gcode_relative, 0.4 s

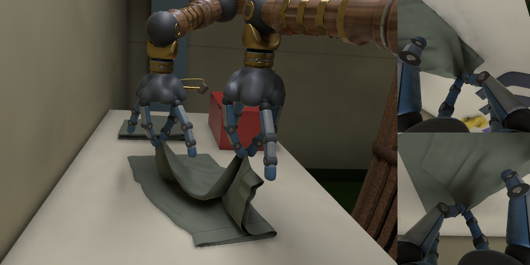R 720 -140 133, 1 -1 -100, 80 59 0, 0, tips 0 -9 178, 115 0 177, 0 10 181, -116 0 177. L 554 60 176, 0 0 -100, -100 4 0, 0, tips 0 7 178, 115 0 177, 0 -11 181, -116 0 177. Base. Camera 838 635 418, -27 -91 -32, -96 26 7

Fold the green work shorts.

T1 G91 G1 X-18.4 Y-28.8 Z35.3 A0.3 B0.0 C-6.8 S0.0
T2 G91 G1 X-8.6 Y0.1 Z8.7
